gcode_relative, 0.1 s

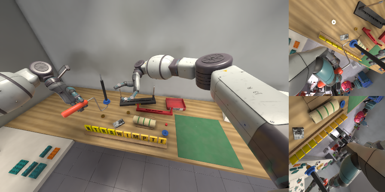R 697 75 1095, -45 89 -7, -80 -43 -42, 75, tips 21 10 154, 30 105 155, 6 105 155. L 611 263 1112, -63 -78 -7, -5 -5 100, 21, tips 23 -36 153, 30 -77 154, 6 -77 154. Base. Camera 205 -11 1449, 78 -10 -62, -13 -99 0

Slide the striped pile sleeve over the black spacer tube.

T1 G91 G1 X-4.6 Y-5.9 Z-14.1 A-0.7 B-3.5 C1.7 S78.3
T2 G91 G1 X0.0 Y0.0 Z0.0 A0.0 B0.0 C0.0 S5.6
